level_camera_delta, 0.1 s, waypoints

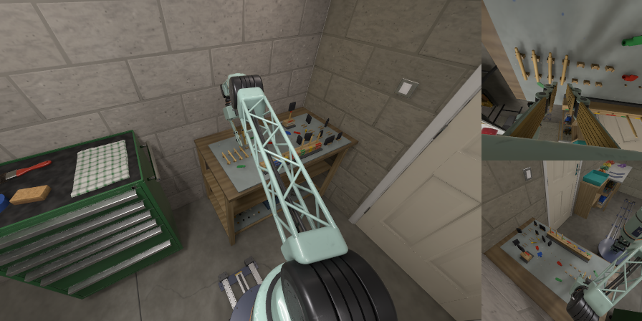R 14 751 945, 27 81 -51, 88 0 48, 26. Base. Camera 860, 0 70 72, 100 0 0

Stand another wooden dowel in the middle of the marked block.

R502530501501500500500 B500500500
